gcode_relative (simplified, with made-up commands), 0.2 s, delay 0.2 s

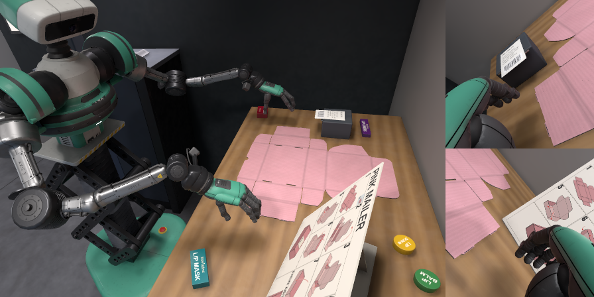R 645 -171 80, 21 -2 -98, 94 30 19, 58, tips 15 11 124, 21 83 126, 4 83 125, -12 83 122, -28 86 110. L 646 437 81, 20 5 -98, -98 -5 -20, 96, tips 15 12 123, 21 -104 125, 4 -106 125, -13 -107 122, -28 -104 102. Base. Camera 815 -652 649, -32 76 -57, 94 32 -9

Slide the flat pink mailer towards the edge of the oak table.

T1 G91 G1 X24.6 Y46.6 Z-1.0 A0.2 B-4.3 C-3.0 S57.9
T2 G91 G1 X32.0 Y-36.8 Z-0.1 A1.3 B-4.2 C-2.1 S96.0
